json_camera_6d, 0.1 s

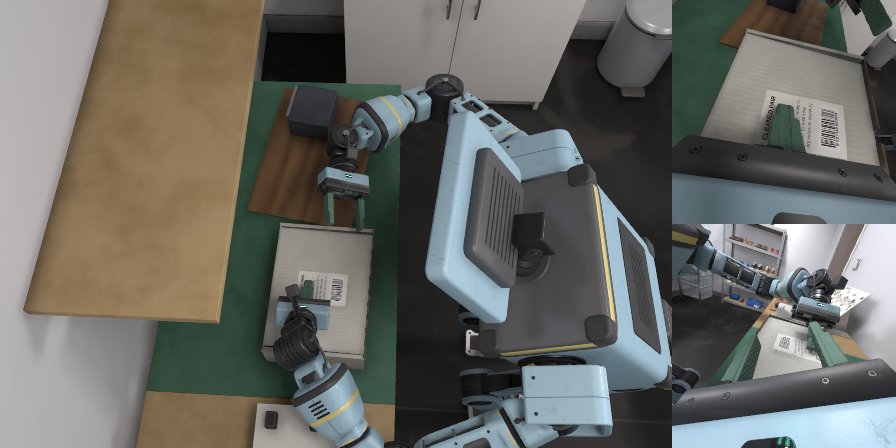R 20 -3 1405, 3 91 -41, -89 -16 -42, 64. L -62 141 1417, 7 -49 87, 100 8 -4, 0. Base. Camera 1465, -4 -42 -91
{"right": {"position": [0.020, -0.003, 1.405], "rotation": [0.453, -0.379, -0.807, -0.891, -0.161, -0.424], "gripper": 0.064}, "left": {"position": [-0.062, 0.141, 1.417], "rotation": [0.052, -0.865, -0.499, 0.996, 0.082, -0.039], "gripper": 0.000}, "base": [0.000, 0.000, 0.000]}

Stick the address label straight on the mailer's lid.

{"right": {"position": [0.021, -0.053, 1.413], "rotation": [0.453, -0.383, -0.805, -0.891, -0.154, -0.428], "gripper": 0.077}, "left": {"position": [-0.045, 0.144, 1.419], "rotation": [0.050, -0.869, -0.492, 0.996, 0.081, -0.043], "gripper": 0.004}, "base": [0.000, 0.000, 0.000]}
